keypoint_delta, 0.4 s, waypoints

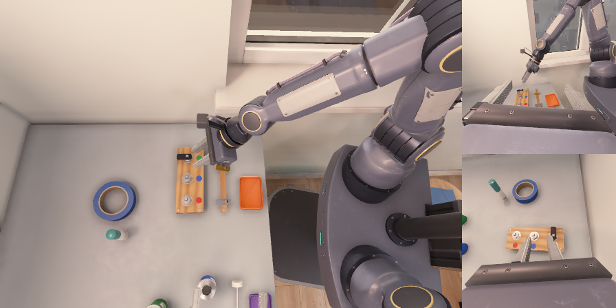R -48 626 217, -61 78 -14, -16 6 99, 32. L 31 502 -89, 8 7 99, 98 18 -9, 110. Camera 762, 6 94 34, 100 -6 0

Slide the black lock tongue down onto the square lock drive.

R480526508512519527525514528 L500500500500500500500500500
